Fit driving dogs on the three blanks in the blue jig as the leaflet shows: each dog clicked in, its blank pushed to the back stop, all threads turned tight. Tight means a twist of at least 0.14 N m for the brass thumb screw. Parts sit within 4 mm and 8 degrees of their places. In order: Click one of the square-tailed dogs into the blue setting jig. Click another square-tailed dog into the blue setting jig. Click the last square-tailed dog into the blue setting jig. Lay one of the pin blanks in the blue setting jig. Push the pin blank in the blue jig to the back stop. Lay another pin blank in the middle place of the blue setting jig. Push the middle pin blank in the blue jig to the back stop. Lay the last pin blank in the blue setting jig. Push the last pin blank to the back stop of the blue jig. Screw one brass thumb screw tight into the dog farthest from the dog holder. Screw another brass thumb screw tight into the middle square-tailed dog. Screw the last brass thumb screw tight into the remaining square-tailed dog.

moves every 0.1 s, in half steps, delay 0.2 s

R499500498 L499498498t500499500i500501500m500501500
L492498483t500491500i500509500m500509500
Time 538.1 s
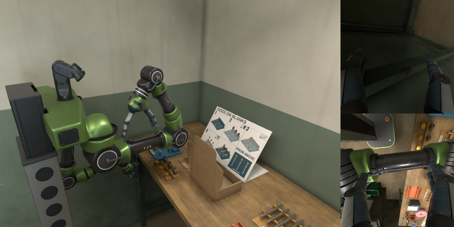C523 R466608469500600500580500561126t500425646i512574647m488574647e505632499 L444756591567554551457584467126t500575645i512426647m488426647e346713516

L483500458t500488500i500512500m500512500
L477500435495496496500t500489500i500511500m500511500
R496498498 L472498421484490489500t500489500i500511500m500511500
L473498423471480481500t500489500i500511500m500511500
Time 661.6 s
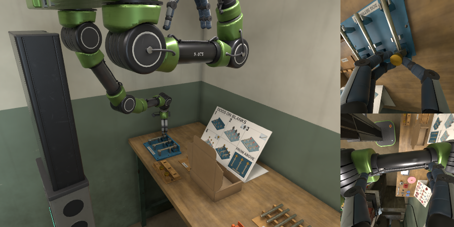C523 R512502426500600500580500560126t500425646i512574647m488574647e550525455 L489676594502597476493524597013t500517644i512482646m488492643e437598523

Lt500502500i500497500m500495500
Lt500505500i500495500m500489501
Lt500506500i500496500m500486502
Lt500505501m500486502
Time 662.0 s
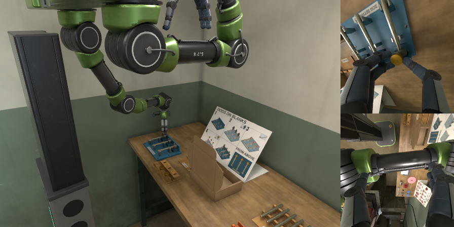C523 R512502426500600500580500560126t500425646i512574647m488574647e550526455 L488675594501597476494524597020t500521645i512479647m488488644e437598523

Lt500502501m500491502
Lm500497501
Lm500501500
Lm500502500
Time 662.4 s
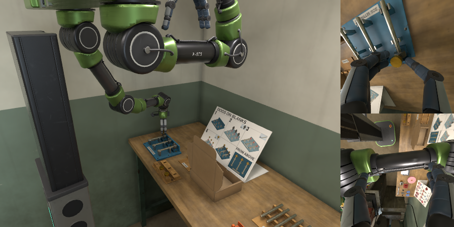C523 R511502426500600500580500560126t500425646i512574647m488574647e550526456 L487675594501597476494524597034t500526645i512476647m488474646e436598523

L499484498
L498466497
L498444494500486503500
L497426490500460510500
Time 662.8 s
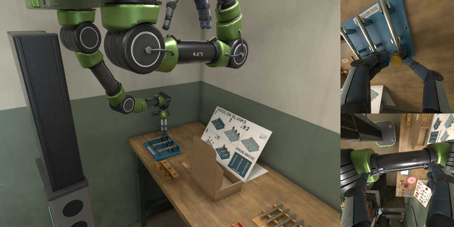C523 R512502426500600500580500560126t500425646i512574647m488574647e550526455 L488674594501597476494524597033t500526645i512476647m488475646e436598523

L500430473502428519500
L501448444503398525500
L503472423504376529500
L501486414504366532500
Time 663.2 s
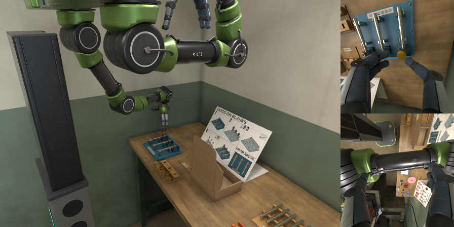C523 R511502426500600500580500560126t500425646i512574647m488574647e550526455 L488663590502597477460521589033t500526645i512476647m488475646e438598521

L499494411512368516500
L495496409528376491500
L492500402539382469500
L490500396539382451500
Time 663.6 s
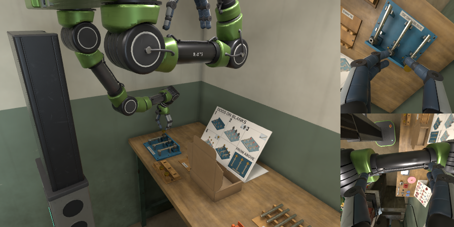C523 R512502426500600500580500560126t500425646i512574647m488574647e550526455 L488661577508599488409512539033t500526645i512476647m488475646e438600515

L488498394524380445500
L490498396501376444500
L493498403479374448500
L496500408459374455500
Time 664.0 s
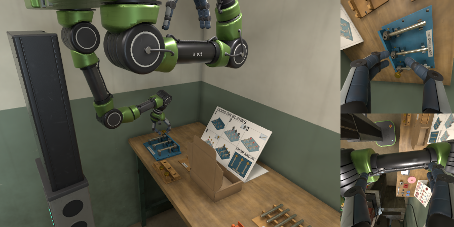C523 R511502426500600500580500560126t500425646i512574647m488574647e550526455 L488661560533592519410537478033t500526645i512476647m488475646e420608497

L499500411443376467500
L500498410433378480500
L501498404428380501500
L502498399427384522500
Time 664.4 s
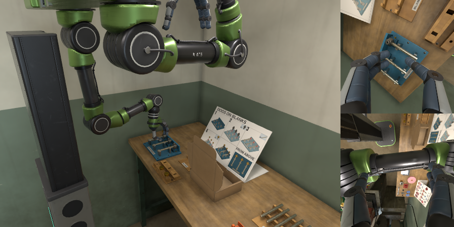C523 R512502426500600500580500560126t500425646i512574647m488574647e550526455 L488661546537590522458537417033t500526645i512476647m488475646e412610489

L504498398433388537500
L505498396444390549500
L505498399459384545500
L503498403475376531500
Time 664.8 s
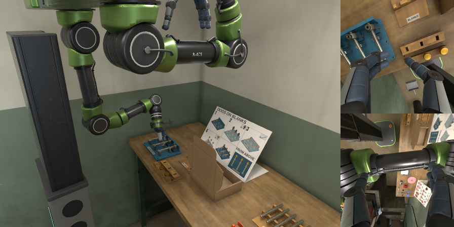C523 R511502426500600500580500560126t500425646i512574647m488574647e550526455 L488661529511599503518501402033t500526645i512476647m488475646e412610489

L499502408492366516500
L498510414502360506500
L497528425507366502500
L499550441509378498500
